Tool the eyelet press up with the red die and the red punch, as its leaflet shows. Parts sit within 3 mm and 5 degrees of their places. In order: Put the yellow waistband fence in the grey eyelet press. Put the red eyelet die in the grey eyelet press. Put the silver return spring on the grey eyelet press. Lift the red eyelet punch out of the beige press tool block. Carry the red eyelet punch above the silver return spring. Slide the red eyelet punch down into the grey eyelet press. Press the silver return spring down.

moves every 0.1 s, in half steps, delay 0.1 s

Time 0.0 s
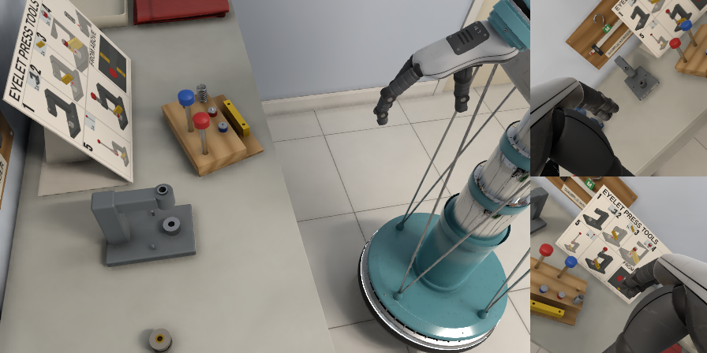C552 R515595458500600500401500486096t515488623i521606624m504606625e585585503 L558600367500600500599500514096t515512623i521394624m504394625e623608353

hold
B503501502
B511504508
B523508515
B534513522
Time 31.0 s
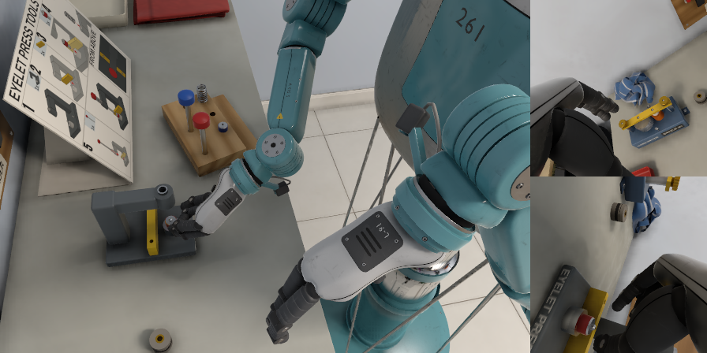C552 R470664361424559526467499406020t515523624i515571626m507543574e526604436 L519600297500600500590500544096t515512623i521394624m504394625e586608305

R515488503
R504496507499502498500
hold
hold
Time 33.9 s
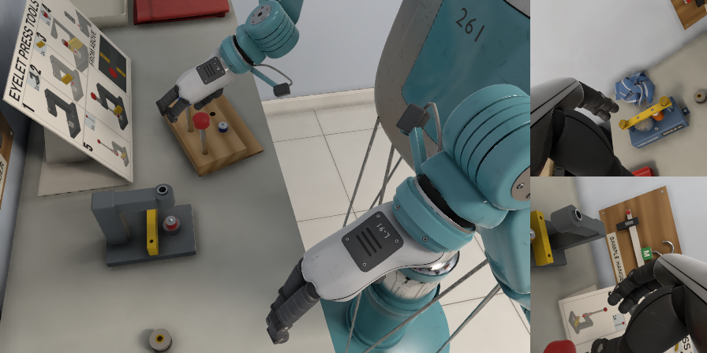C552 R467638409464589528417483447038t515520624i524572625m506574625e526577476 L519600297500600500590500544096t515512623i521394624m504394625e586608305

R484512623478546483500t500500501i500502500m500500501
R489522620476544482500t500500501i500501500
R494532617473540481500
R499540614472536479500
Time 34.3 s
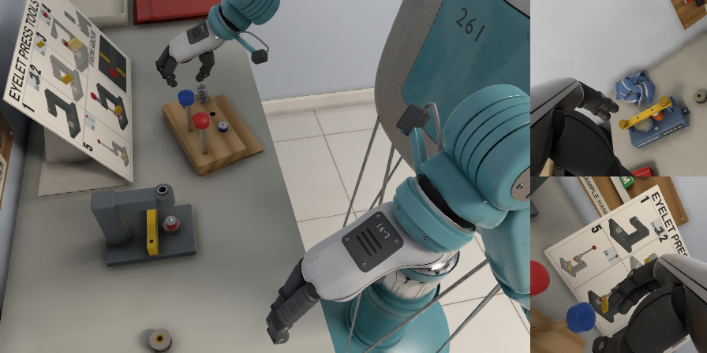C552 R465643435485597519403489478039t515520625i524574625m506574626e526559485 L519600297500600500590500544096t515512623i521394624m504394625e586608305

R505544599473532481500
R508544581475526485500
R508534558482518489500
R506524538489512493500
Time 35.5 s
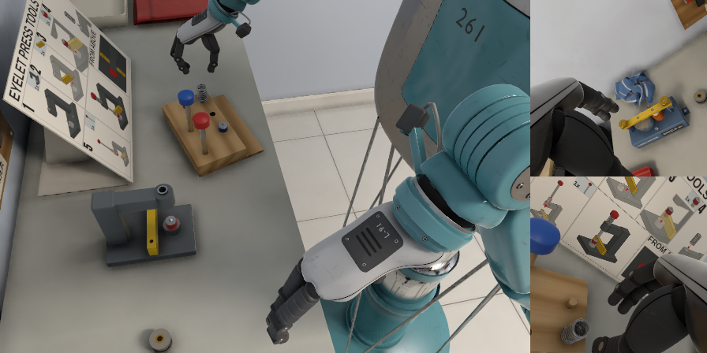C552 R468656453500600500400500501039t515520625i524574625m506574626e526553487 L519600297500600500590500544096t515512623i521394624m504394625e586608305

R503544485
R502542487
R499534491
R500528496
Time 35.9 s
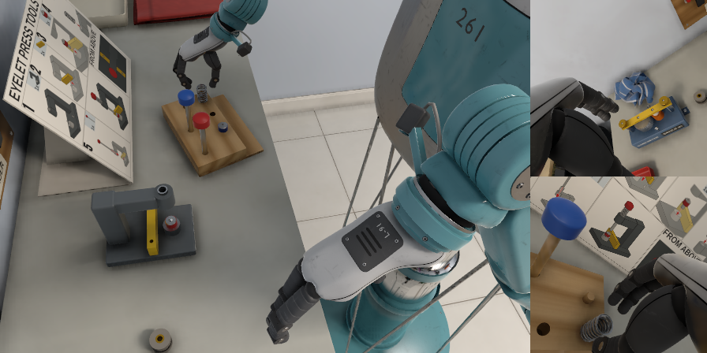C552 R468665451500600500400500501039t515520625i524574625m506574626e530565485 L519600297500600500590500544096t515512623i521394624m504394625e586608305

R502522499e502520492
R500514500
hold
hold
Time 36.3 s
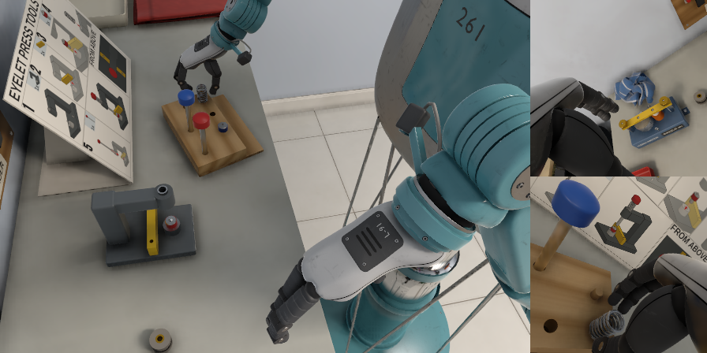C552 R468668451500600500400500501039t515520625i524574625m506574626e531568484 L519600297500600500590500544096t515512623i521394624m504394625e586608305

Rt500503500i500498500m500497500
Rt500506500i500496500m500494500
Ri500496500
Rt500505500i500496500m500494500
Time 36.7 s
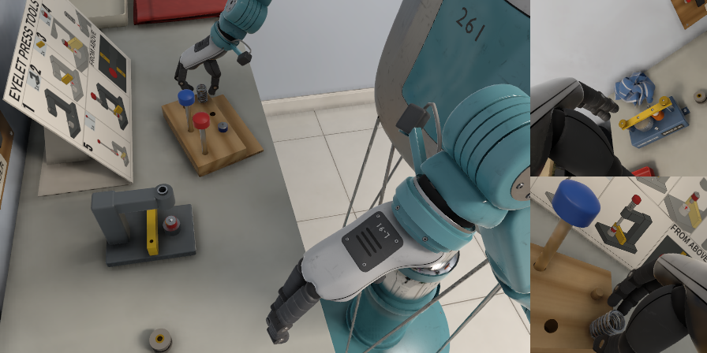C552 R468668451500600500400500501030t515524625i524570625m506569626e531568484 L519600297500600500590500544096t515512623i521394624m504394625e586608305

Rt500505500i500496500m500494500
Rt500505500i500496500m500494500
Rt500505500i500496500m500494500
Rt500505500i500496500m500494500
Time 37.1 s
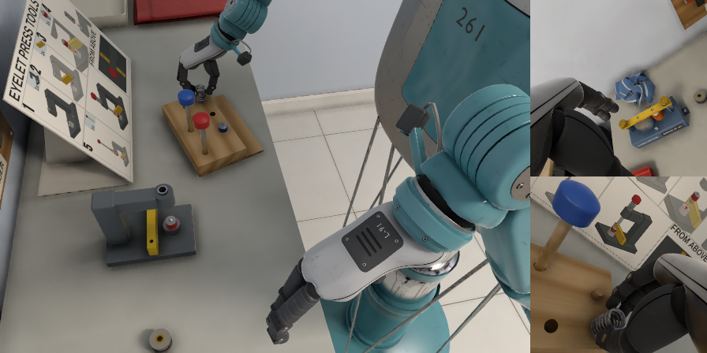C552 R468668451500600500400500501020t515529625i524566625m506563626e531568484 L519600297500600500590500544096t515512623i521394624m504394625e586608305

Rt500499499i500495500m500499499
Rt500499499i500495500
Rt500504499i500501500m500497499
Rt501512498i499499499m500494498
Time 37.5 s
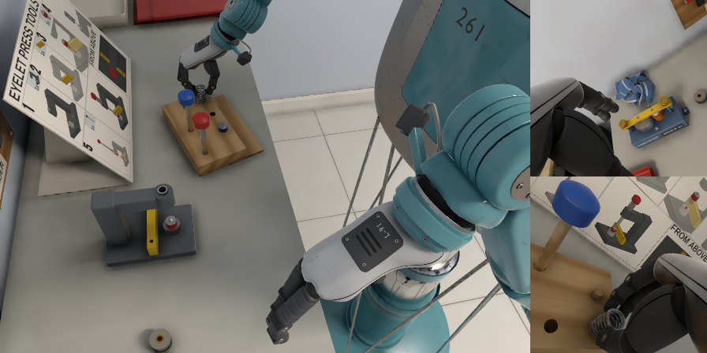C552 R468668451500600500400500501019t515528624i524562626m506562625e531568484 L519600297500600500590500544096t515512623i521394624m504394625e586608305

Rt501517496i499497498m500492497
Rt501514496i499495498
R500498500
R500488500m499492497
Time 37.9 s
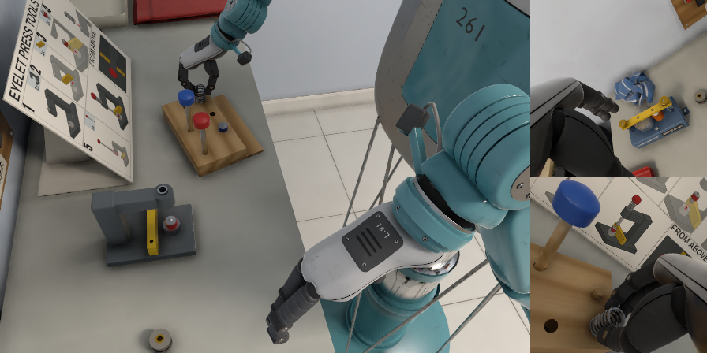C552 R468668451500600500400500501016t516531624i524563625m507561625e531567484 L519600297500600500590500544096t515512623i521394624m504394625e586608305

R501476502
R501464502
R500456500
R499458498
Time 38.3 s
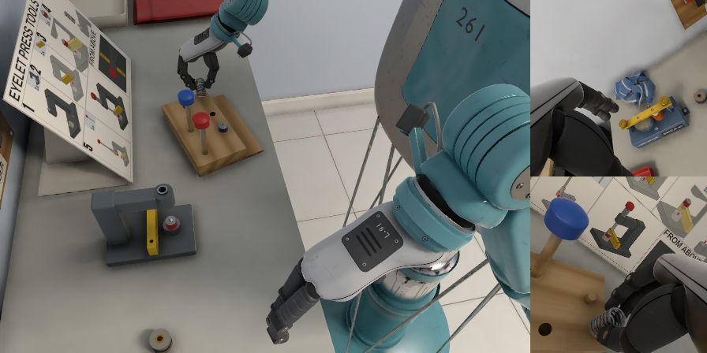C552 R468661451500600500400500501016t516531624i524563625m506561626e529560486 L519600297500600500590500544096t515512623i521394624m504394625e586608305

R500470500t500513497i499494499m500491497
R500484500t500514496
hold
hold
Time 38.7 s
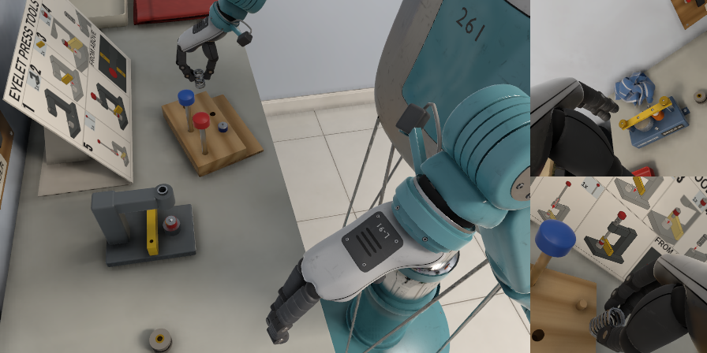C552 R468657451500600500400500501016t515531624i524563625m506561626e527555486 L519600297500600500590500544096t515512623i521394624m504394625e586608305

Rt501515496i499494498m499491496
R501498497t501516495
R504490491500498500500m500490496
R508478482500496500500
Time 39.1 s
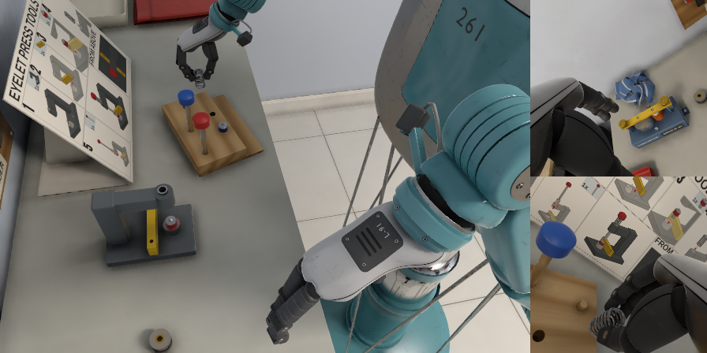C552 R468656450500600500400500500015t515531624i523563625m506561626e527555486 L519600297500600500590500544096t515512623i521394624m504394625e586608305

R513462467500492500500t501517495i499493498
R517448453500488500500m499490495
R520436435500484500500
R520432423499484498500m499489495
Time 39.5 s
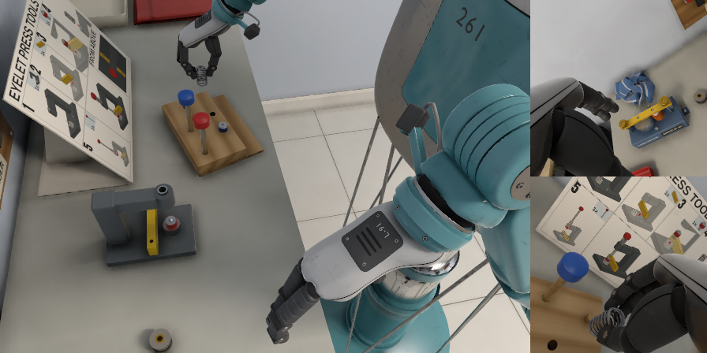C552 R472645440500600500400500492015t515531625i524563625m506561625e522545486 L519600297500600500590500544096t515512623i521394624m504394625e586608305

R515434415499482498500
R510442411498480501500
R504452407498482501500
R496462405500484500500
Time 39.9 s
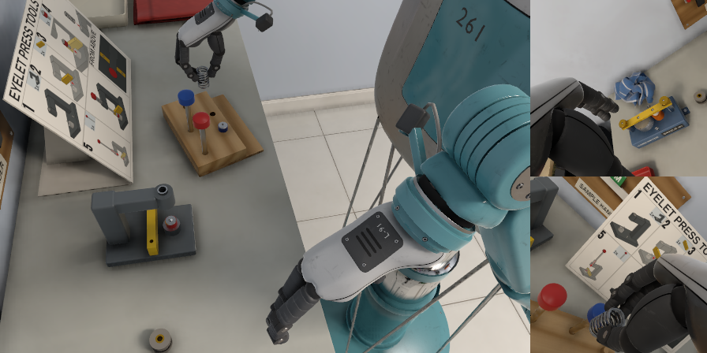C552 R474633421499600499402499479015t515531625i524562625m506561625e522548486 L519600297500600500590500544096t515512623i521394624m504394625e586608305

R489474398499482498500
R483482392499480498500
R477492389500482500500
R470500385500482500500
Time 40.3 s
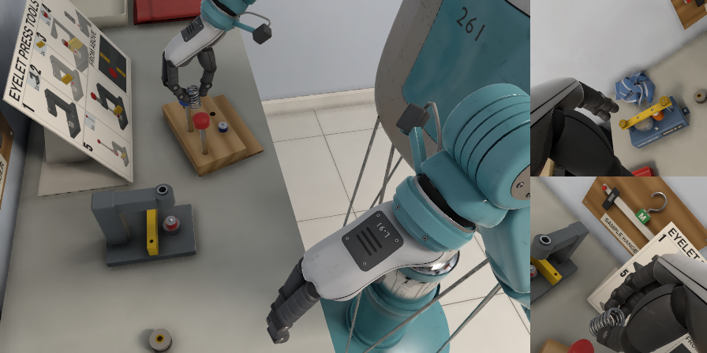C552 R471629399501600499406500467015t515531625i524562625m506561625e522574475 L519600297500600500590500544096t515512623i521394624m504394625e586608305

R468506385500482500500
R466506386498482501500
R469508395498484501500
R474508408498488501500
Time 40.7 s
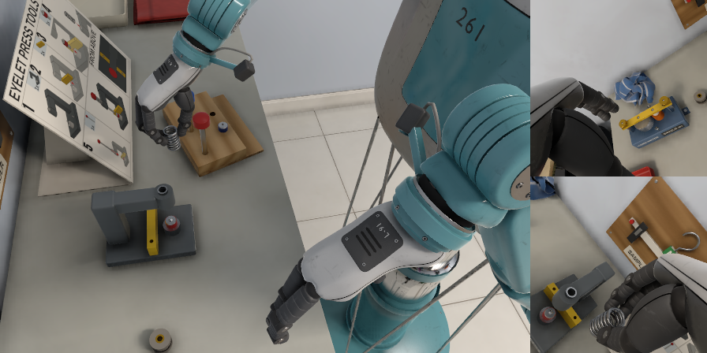C552 R464630374501600499411501455015t515531625i524562625m506561625e513588453 L519600297500600500590500545096t515512623i521394624m504394625e586608305

R482516437501492502500
R488524463501494502500
R494528482
R497528495
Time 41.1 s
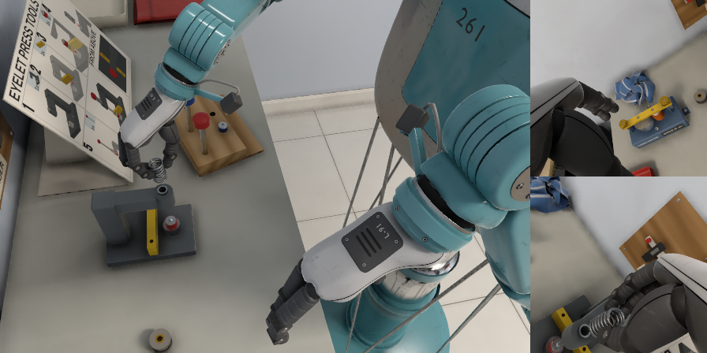C552 R461635365501600500413501450015t515531625i524562625m506561625e511592444 L519600297500600500590500544096t515512623i521394624m504394625e586608305

R500518500
hold
hold
hold
R502508499
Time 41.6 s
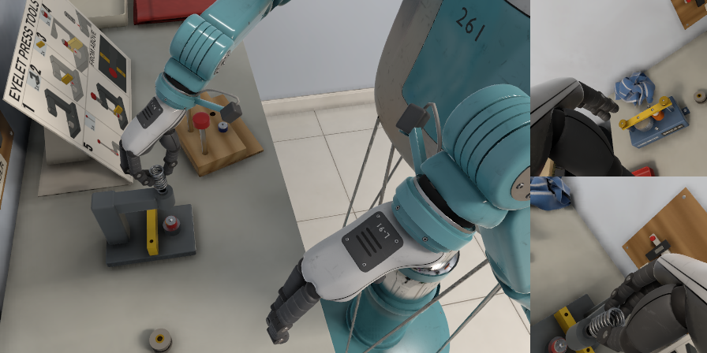C552 R461637365500600500413500450015t515531625i524562625m506561625e512592444 L519600297500600500590500544096t515512623i521394624m504394625e586608305

R503514501e499500503
R503516501
R500512500
R502512499
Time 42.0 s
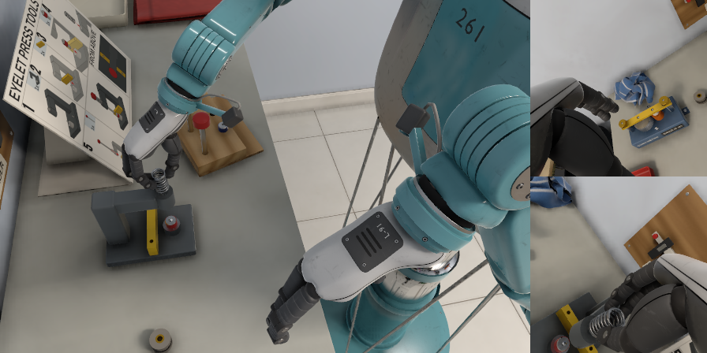C552 R461640365500600500413500451015t515531625i524562625m506561625e512593444 L519600297500600500590500544096t515512623i521394624m504394625e586608305

R500510500
hold
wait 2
Rt500509498i500497499m500494498
Rt501500500i500499500m500499500
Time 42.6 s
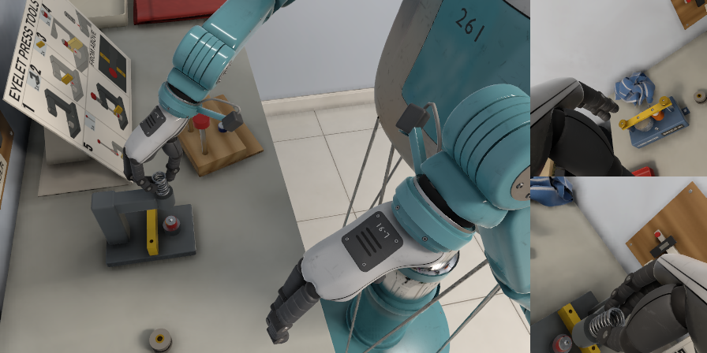C552 R461641365500600500413500450015t515531625i524562625m506561625e512593444 L519600297500600500590500544096t515512623i521394624m504394625e586608305

R500502500t500499500i500501500m500501500
Rt500499500i500502500m500502500
Rt500499500i500503500m500502500
Rt500498500i500503500m500503500
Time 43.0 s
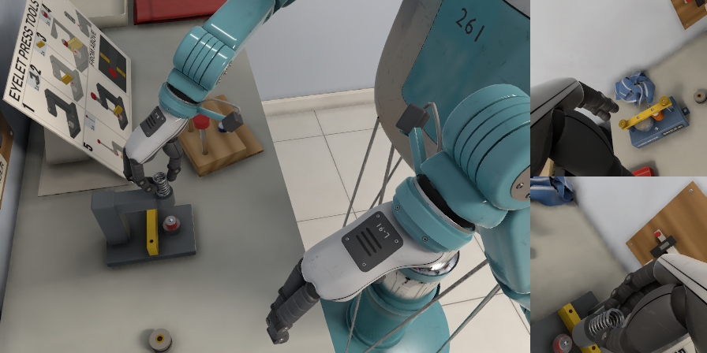C552 R461641365500600500413500451020t516528625i524564625m506563626e513593444 L519600297500600500590500544096t515512623i521394624m504394625e586608305

Rt500492499i500508500m500509499
Rt500491499i500509500m500511499
Ri500506500
Ri500503500m500504500
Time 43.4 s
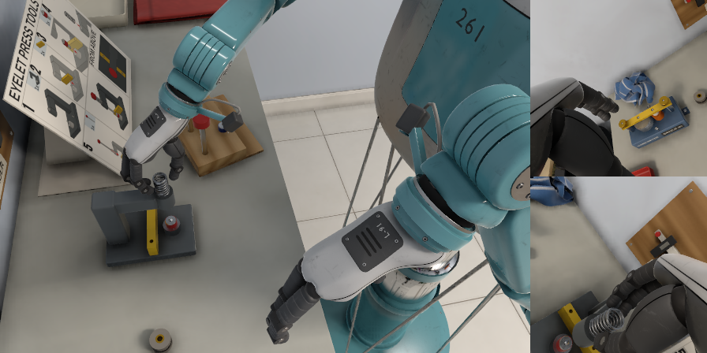C552 R461641365500600500413500451036t515521624i524573625m506572625e513593444 L519600297500600500590500544096t515512623i521394624m504394625e586608305

Rt500499500
hold
R500494500
R500482500
R500472500
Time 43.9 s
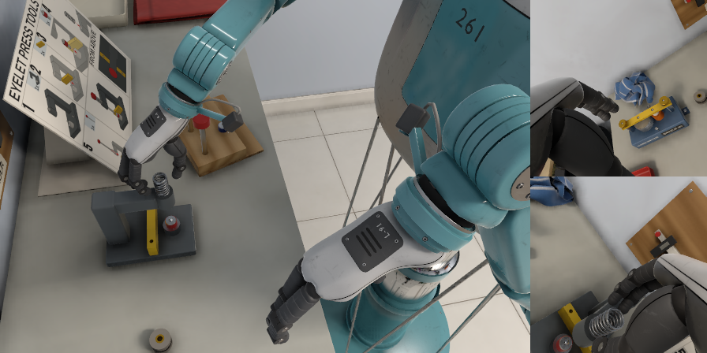C552 R461641365500600500413500451040t515519624i524574625m506574625e512593444 L519600297500600500590500544096t515512623i521394624m504394625e586608305

R500466500
R500462504t500496500i500504500m500504500
R503454510
R507464533500496500500
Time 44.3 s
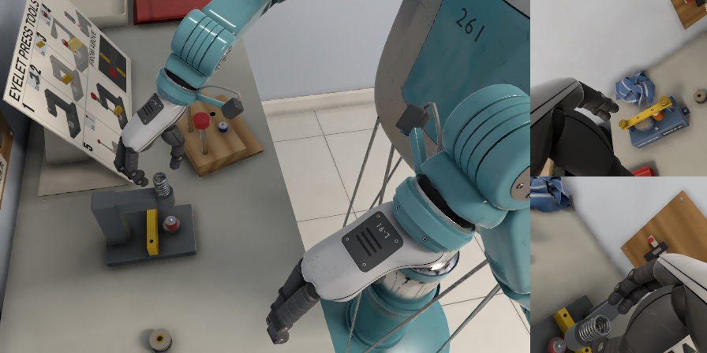C552 R461633365500600500413500451043t515518624i524576625m506576625e510590445 L519600297500600500590500544096t515512623i521394624m504394625e586608305

R514490568500492500500
R521512596500490500500
R524518609500488500500
R525520610499488498500
